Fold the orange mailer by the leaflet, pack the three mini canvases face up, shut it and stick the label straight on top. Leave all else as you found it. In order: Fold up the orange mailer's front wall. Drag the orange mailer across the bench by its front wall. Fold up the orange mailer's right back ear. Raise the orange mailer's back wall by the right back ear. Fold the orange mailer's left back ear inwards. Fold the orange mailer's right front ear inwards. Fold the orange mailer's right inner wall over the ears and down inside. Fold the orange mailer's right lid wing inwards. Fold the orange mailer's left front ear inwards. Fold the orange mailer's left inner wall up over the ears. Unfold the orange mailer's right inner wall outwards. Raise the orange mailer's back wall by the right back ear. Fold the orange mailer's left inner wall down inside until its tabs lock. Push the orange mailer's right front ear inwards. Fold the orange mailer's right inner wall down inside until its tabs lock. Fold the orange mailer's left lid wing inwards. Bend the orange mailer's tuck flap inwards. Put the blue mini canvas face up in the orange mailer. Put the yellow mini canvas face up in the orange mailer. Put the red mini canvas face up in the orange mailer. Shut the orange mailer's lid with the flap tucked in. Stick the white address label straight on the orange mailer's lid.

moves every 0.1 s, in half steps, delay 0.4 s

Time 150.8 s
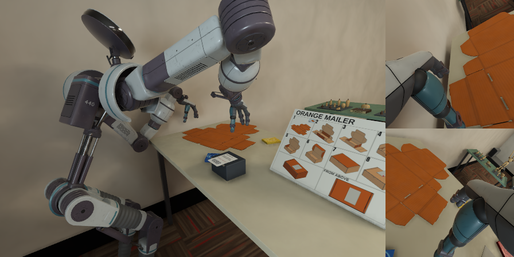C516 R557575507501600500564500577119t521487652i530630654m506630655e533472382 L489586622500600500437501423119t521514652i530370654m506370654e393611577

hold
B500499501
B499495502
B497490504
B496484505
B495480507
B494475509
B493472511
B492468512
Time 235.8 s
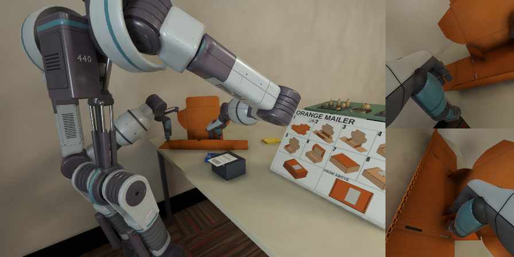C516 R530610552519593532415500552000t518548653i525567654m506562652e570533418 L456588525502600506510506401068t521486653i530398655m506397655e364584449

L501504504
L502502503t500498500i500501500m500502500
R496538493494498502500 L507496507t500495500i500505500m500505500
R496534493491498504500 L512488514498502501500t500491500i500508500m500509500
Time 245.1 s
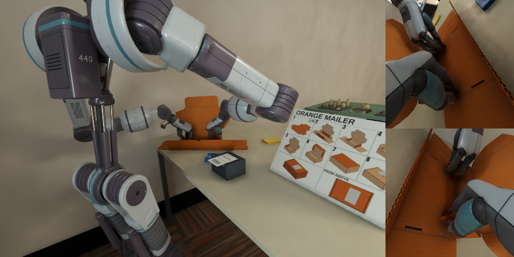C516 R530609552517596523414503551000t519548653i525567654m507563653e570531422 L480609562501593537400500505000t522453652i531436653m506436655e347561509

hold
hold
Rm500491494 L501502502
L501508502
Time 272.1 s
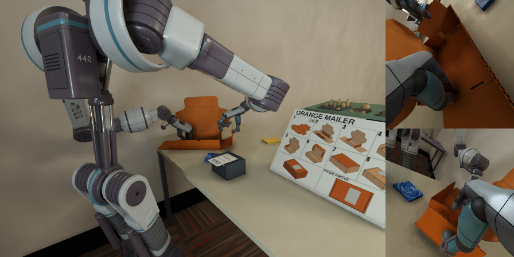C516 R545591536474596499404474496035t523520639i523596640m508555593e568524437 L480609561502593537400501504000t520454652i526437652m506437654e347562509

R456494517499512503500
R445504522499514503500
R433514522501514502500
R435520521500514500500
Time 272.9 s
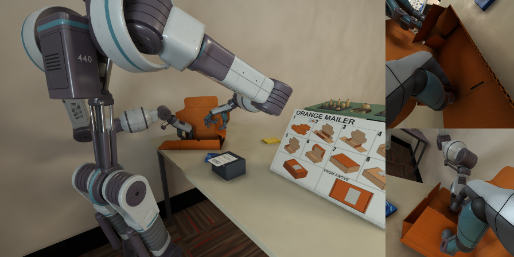C516 R525587543474596504405473514034t523521638i523596640m508555593e569527433 L480609561502593537400501504000t520454652i526437652m506437654e347562509

R501508504499500503500
hold
Rt500500501
hold
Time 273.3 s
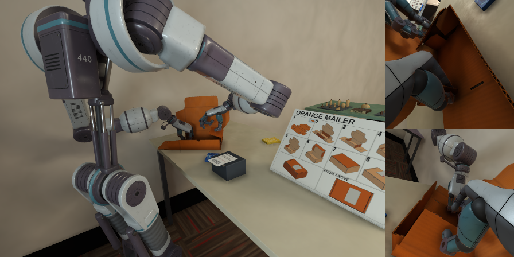C516 R519589544475597506405474519034t523521638i523596640m508555593e568529432 L480609561502593537400501505000t520454652i526437652m506437654e347562509

Rt500499501
R505504504
R518488502500500500500
R538470499
R562448496499500498500
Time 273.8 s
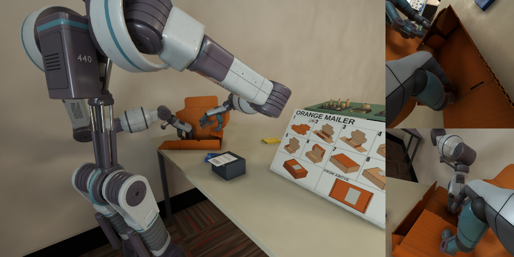C516 R519589544474596505406473519034t523521639i523596640m508555593e568529432 L480609561502593537400501504000t520454652i526437652m506437654e347562509

R576442491
R587450491499500498500e527460487
R598468489498500497500
R602484488
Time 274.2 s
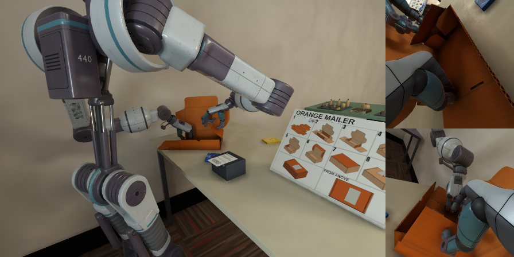C516 R524584544475597506405474519035t523520639i523596640m508555593e569527431 L480609561502593537400501505000t520454652i526437652m506437654e347562509

R605496489
R594502491498500497500
R581502492e511478502
R559502495498500497500
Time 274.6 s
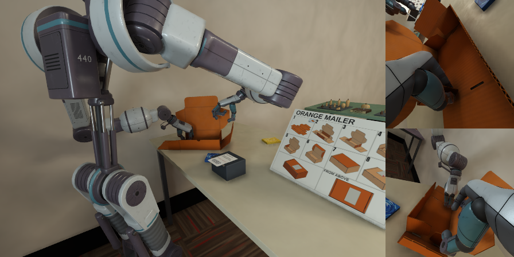C516 R542574541476597506405476520035t523520639i523596640m508555593e575520428 L480609561502593537400501505000t520454652i526437652m506437654e347562509

R544504498498500497500
R523506502498500497500
R509504503
hold
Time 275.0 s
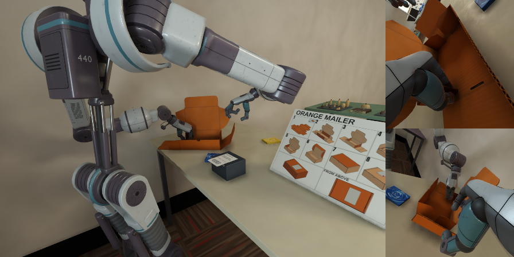C516 R561573538477597505405477520035t523520639i523596640m508555593e577516428 L480609561502593537400501504000t520454652i526437652m506437654e347562509

hold
Ri500501502m500500501
Rt501494507i500508509m500501514
Rt501482513i503521514m498518542
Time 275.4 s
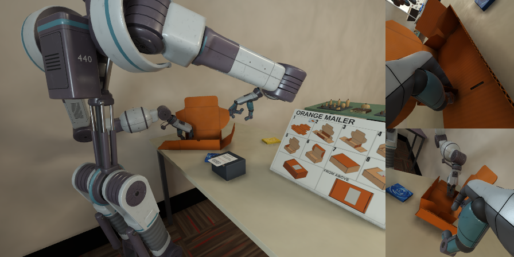C516 R565573537479598505404478520035t523520639i523596640m508555593e578514428 L480609561502593537400501505000t520454652i526437652m506437654e347562509

Rt496473512i504528510m497545555
Rt496474505i506522503m498571543
Rt502483500i505511499m500559519
Rt501493499m501528503
Ri501502500m500511500
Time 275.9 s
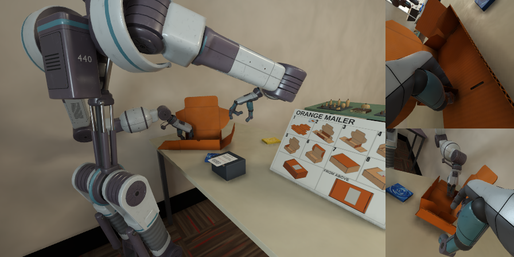C516 R565573537479598504404479520059t524508650i524613653m507561623e578514428 L480609561502593537400501504000t520454652i526437652m506437654e347562509

Rt498499500
hold
hold
hold
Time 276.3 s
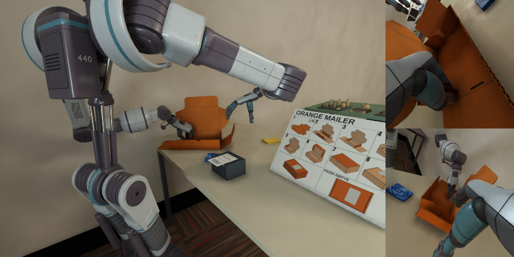C516 R565573537479598504404479520119t523487652i530629653m506626654e578514428 L480609561502593537400501504000t520454652i526437652m506437654e347562509

R498506497500524500500t500505502i500497501m500497500
R492508488500548500500t500507502i500495501m500495500
R489510476500560500500
R484508472501560502500t500502500i500497500m500501500e522498380 L497538502
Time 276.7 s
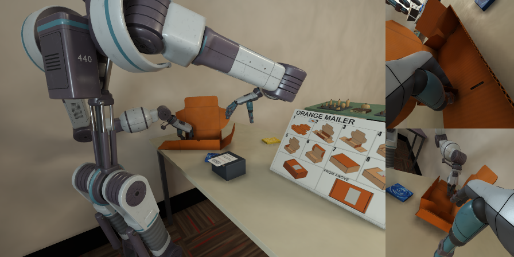C516 R565573537479598504404479520119t521486652i530630653m506630655e578514428 L480609561502593537400501504000t520454652i526437652m506437654e347562509

R481508472501560502500t500506501i500497501m500499500e520488381
R481512474501560502500t500500499i500499500e516482389
R481514474501560502500t500501500i500498500m500499500
R482510473501560502500t500506501i500495501m500498500
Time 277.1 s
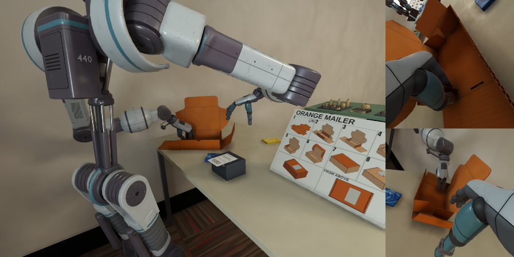C516 R563574534483598510415480549113t522492653i530625655m506625655e581516414 L480609561502593537400501505000t520454652i526437652m506437654e347562509

R482510473501556502500t500499500i500501500m500498500
R482508476503550501500i500502500e501488435
R481510479503548501500e486520442
R481510482501548502500e475542447
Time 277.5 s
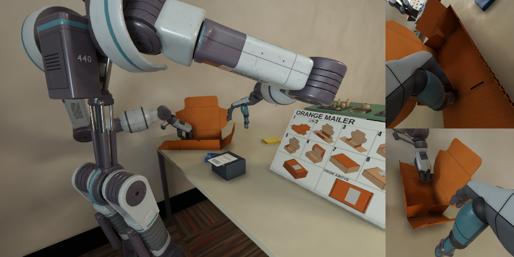C516 R559576528489598516444480580109t522494653i530622655m506625655e584512392 L480609561502593537400501505000t520454652i526437652m506437654e347562509

R484510482501548502500e473546455
R484510479500550500500e470550462
R483514478499554498500e465560468 L495536503
R482516483501558497500e456574481
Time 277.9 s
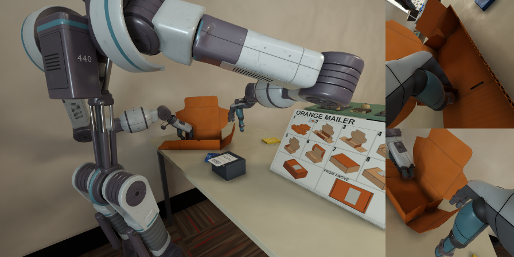C516 R556577523495598520476480595109t522494653i530623655m506623655e584510379 L480609561502593537400501505000t520454652i526437652m506437654e347562509

R482520488501560497500
R484528494499562498500
R488532503499562498500
R489536509499562498500
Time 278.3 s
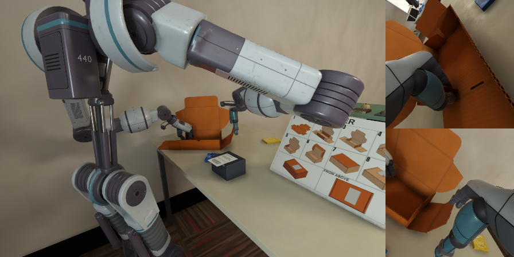C516 R553579518501598520512480597109t522494653i530623655m506623655e578521371 L480609561502593537400501505000t520454652i526437652m506437654e347562509

R489536512498562497500e427594557
R489538512496560498500
R490538514496558498500i500498500
R490536511496540498500
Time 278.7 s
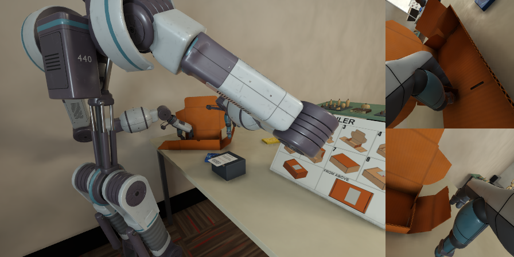C516 R550584516509598518552479583109t522494653i530623655m506623655e567539372 L480609561502593537400501505000t520454652i526437652m506437654e347562509

R489532509496520498500
R495524508
R497520507
R499514506m501498500
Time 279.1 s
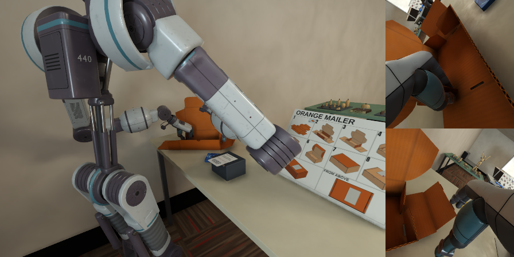C516 R548590517516598513581480555110t522493653i530625654m506623655e552556384 L480609561502593537400501504000t520454652i526437652m506437654e347562509

Rm501497500
hold
hold
Rm501497500
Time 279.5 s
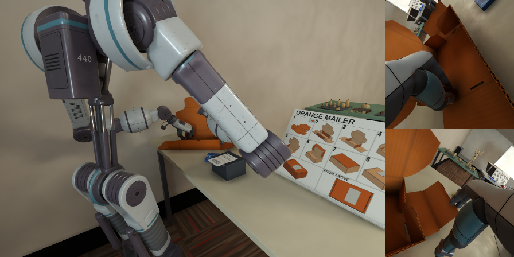C516 R547594518518598511583479552110t522493653i530623655m505625654e547561387 L480609561502593537400501504000t520454652i526437652m506437654e347562509

hold
R501498504m501497501
R502486503m501497501
R504474502i500501500m501497501
R507468503e515490505
